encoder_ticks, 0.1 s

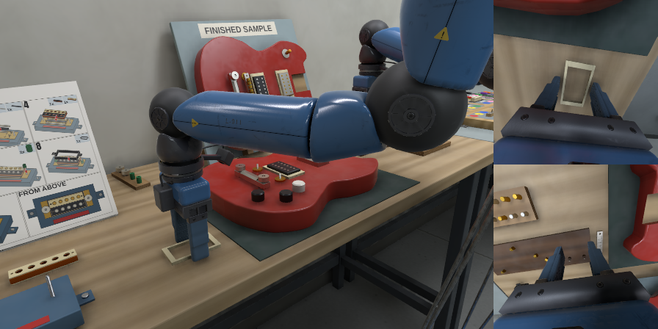R joints 13 6 102 0 -108 -3, 455 -303 100, 0 0 -100, 17 99 0, 45. L joints 18 5 87 0 -93 59, 450 335 13, 0 0 -100, -98 22 0, 58. Torso joints 805. Base. Camera 13 624 340, 67 -66 -35, -71 -70 -5
2197,2111,3214,2049,818,2011,45,2251,2109,3038,2046,995,2723,58,805,0,0,2048

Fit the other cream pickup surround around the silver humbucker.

2197,2111,3213,2048,819,2011,45,2251,2110,3036,2046,996,2723,43,805,0,0,2048
